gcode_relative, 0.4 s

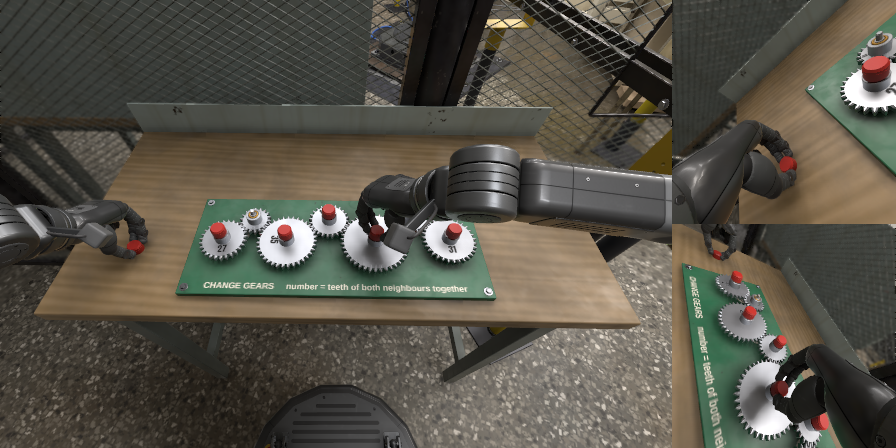R 397 -71 53, 2 2 -100, 76 64 3, 16, tips 14 31 124, 23 63 125, 5 63 125, -10 43 56, -22 42 51. L 397 374 5, 0 0 -100, -100 6 0, 16, tips 16 -31 124, 24 -62 125, 6 -63 125, -10 -40 63, -21 -40 57. Base. Head 0 50. Camera 99 1 483, 59 0 -81, 0 -100 0

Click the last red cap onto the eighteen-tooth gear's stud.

T1 G91 G1 X-0.2 Y-0.1 Z-0.2 A0.0 B0.0 C0.0 S1.3
T1 M100 (thumb) -1.1 -12.0 4.9
T1 M100 (index) 0.5 5.8 2.2
T1 M100 (middle) 0.0 5.7 3.2
T2 G91 G1 X0.4 Y-0.2 Z4.4 A0.0 B0.0 C0.0 S1.5
T2 M100 (ring) 0.1 0.1 -2.9
T2 M100 (little) -0.1 -1.3 -2.0
